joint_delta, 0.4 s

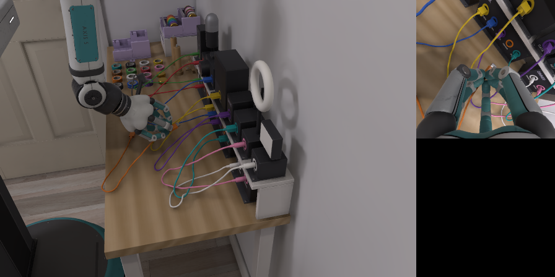R joints 20 58 129 -35 -52 102, 524 -51 100, 68 22 -69, 10 -97 -22, 10, tips 0 -14 145, 10 -4 143, 7 10 144, -7 11 144, -10 -5 144. Torso joints 820. Base. Camera 469 -896 682, 16 78 -60, 97 -22 -2

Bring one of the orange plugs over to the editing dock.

R408520463710499536490t500501499i498501499m498498498r501496498l502502498 B500500500
